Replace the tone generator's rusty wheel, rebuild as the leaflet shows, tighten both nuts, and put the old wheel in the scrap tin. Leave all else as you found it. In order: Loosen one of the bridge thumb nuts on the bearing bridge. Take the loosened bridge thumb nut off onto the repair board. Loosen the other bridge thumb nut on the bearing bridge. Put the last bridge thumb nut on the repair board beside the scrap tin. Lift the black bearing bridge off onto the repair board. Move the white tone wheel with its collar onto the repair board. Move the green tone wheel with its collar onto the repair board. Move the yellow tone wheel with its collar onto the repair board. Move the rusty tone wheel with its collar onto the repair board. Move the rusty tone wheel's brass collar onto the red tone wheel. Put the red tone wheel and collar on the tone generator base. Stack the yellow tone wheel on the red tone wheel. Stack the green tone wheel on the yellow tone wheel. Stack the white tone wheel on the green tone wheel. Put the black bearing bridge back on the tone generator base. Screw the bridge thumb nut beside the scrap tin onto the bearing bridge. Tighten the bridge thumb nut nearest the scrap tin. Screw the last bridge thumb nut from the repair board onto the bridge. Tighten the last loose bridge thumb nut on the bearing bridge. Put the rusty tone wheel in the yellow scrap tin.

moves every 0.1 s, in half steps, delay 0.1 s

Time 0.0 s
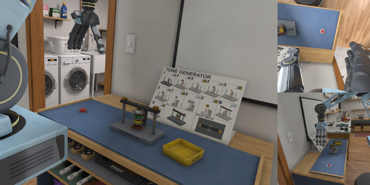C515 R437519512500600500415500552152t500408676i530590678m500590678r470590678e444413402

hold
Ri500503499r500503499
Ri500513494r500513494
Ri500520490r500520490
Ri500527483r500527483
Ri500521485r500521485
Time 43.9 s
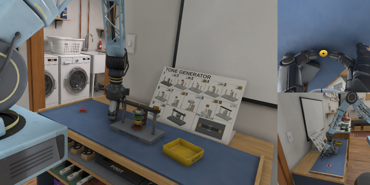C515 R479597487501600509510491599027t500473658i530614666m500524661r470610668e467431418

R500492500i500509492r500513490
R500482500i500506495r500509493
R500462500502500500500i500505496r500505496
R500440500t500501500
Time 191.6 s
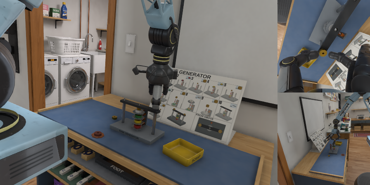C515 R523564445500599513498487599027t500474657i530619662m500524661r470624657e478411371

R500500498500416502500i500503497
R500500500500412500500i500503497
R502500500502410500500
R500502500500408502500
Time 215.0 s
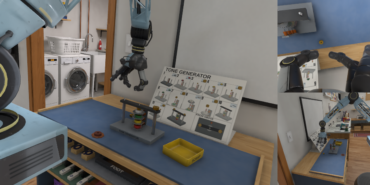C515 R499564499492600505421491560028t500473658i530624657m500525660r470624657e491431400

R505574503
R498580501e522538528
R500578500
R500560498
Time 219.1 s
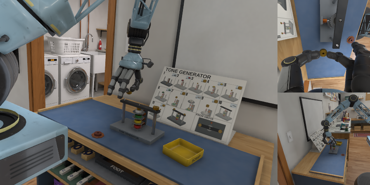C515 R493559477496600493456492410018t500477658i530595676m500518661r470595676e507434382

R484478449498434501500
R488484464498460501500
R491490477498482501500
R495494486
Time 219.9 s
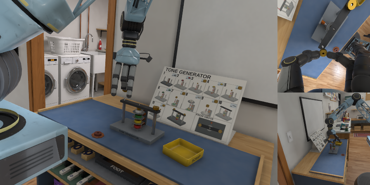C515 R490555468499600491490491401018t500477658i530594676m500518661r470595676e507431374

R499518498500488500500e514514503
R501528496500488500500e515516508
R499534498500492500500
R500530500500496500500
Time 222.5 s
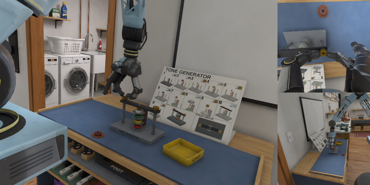C515 R490564468494600507437491577017t500478657i530594676m500518660r470595676e478414381

R500502500502590500500
R500502500502586499500
R500502500500584498500
R500502500500584500500
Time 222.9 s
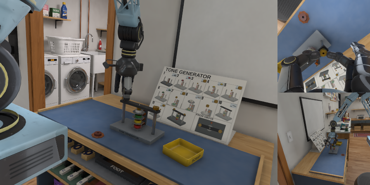C515 R490564468500600509498491600017t500478657i530594676m500518660r470595676e468411385

R500500500500584500500e463494516
R500500500500584500500
R500500500500582500500
R500500500500582500500
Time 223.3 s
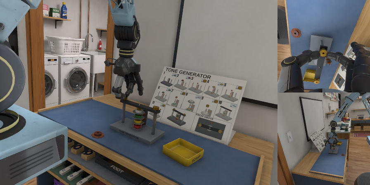C515 R490564468505600507558491581017t500478658i530594676m500518660r470595676e460410389

R500500500500582498500
R500500500500582498500
R500500500502584500500
R500500500502586500500
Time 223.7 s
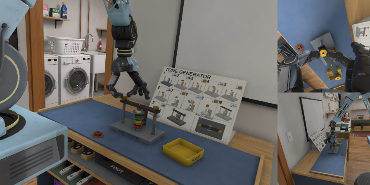C515 R490564467508600503595491530017t500478658i530594676m500518660r470595676e452410393

R500500500500586500500
R500500502500588500500
R500500502500590498500
R501500502500590498500
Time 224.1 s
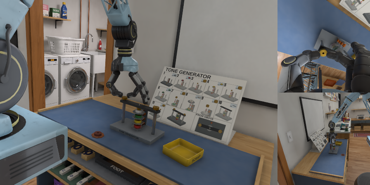C515 R490564467508600497593491463017t500478658i530594676m500518660r470595676e446412399

R501500502500592500500
R502500500500594500500
R502500500500596500500
R502500500500598500500
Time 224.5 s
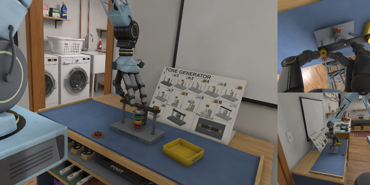C515 R490564467504600492545491411017t500478658i530594676m500518660r470595676e441414404

R502500500500602500500e486510521
R502500500500602500500
R502500500500586500500
R502500500500566500500t500507497m500489494
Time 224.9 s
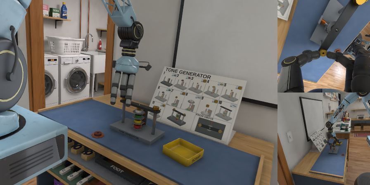C515 R490564467498600491474491404017t500478658i530594676m500518660r470595676e437416408

R502500500500538500500t500503499m500495498
R502500500500516500500t500499500m500499500
Rm500501500
Rt500498500
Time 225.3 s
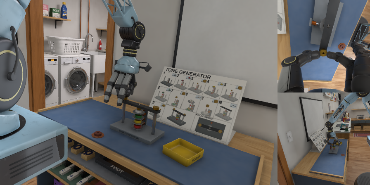C515 R490564467496600492456491410018t500477658i530594676m500518661r470595676e436417409

Rt500498500m500502500
Rt500497500m500503500
Rt500496500i500510495m500505500r500510495
Rt500498500i500519489r500519489
Ri500520488r500520488
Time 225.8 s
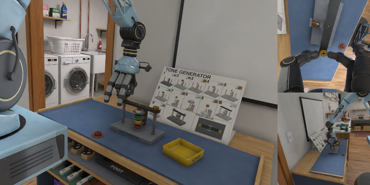C515 R490564467496600492457491410025t500474658i530600674m500522661r470601673e436417410

R500498500500492500500i500518488r500517488
R500500500500470500500i500513491r500511492
R500500500500444500500i500508494r500508494
R500500498498418500500i500504497
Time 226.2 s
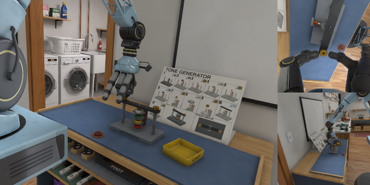C515 R490564467498600491472491404027t500474658i530622659m500524661r470622659e437416409

R500500498498402500500
R500500500500398500500
R500500500500400500500i500501499
R500498500500402498500
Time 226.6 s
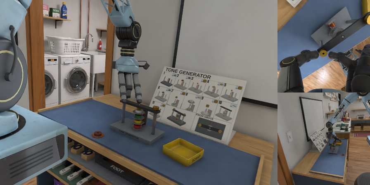C515 R490564467504600492543491410027t500474658i530623658m500524661r470624657e441414404

R500498500499404498500i500502498
R500500500498406500500
R500500500500408500500e530490470
R500500498500410500500
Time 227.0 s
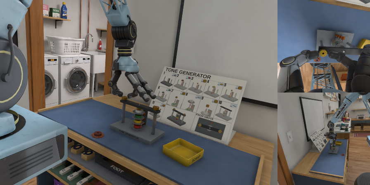C515 R491564468510599496592490463027t500474658i530623659m500524661r470624657e446412399

R500500498500412500500
R500500502500416500500i500503497
R500500500500418500500
R500498498500418500500
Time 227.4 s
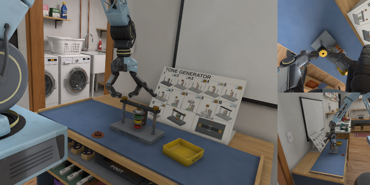C515 R490564468510599503595489529027t500474658i530623659m500524661r470624657e452410393

R500500498500420500500
R500500500500420500500
R500500498500420500500
R500500498500420500500
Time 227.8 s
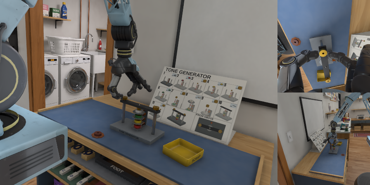C515 R490564468507599508560489579027t500474658i530622659m500524661r470624657e459410388

R500500500500420502500
R500500500500420502500
R502502500501422502500e553510476
R500502498501420502500
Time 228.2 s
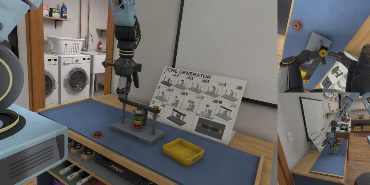C515 R490564468501599511503489599027t500474658i530622659m500524661r470624657e468411384

R502500499500420500500
R500500500500418500500
R500500502500414502500
R502502500500410502500
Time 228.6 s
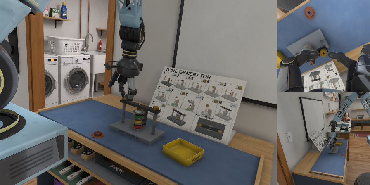C515 R490564468494599510444489582027t500474658i530622659m500524661r470624657e480414380

R500502498500408502500e565530485
R500500500500406500500
R502500500500404500500
R500502502498402501500
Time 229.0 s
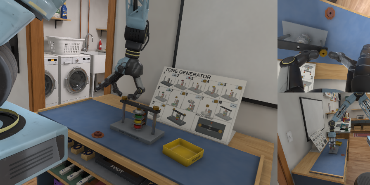C515 R490564468489599503404489524027t500474658i530622659m500524661r470624657e493421377

R500502502498400501500
R500502500500396502500
R500500500500396500500
R498500500498396500500
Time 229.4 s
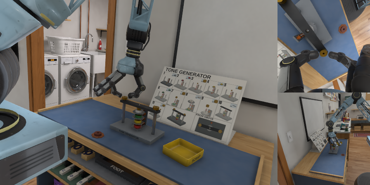C515 R490564467489599494415488449027t500474658i530622659m500524661r470624657e504429377

R498502501498396500500e542540506
R500502502498396501500
R500500500498408500500t500504500i500502498m500496499
R498500500498428500500t500505500m500494499
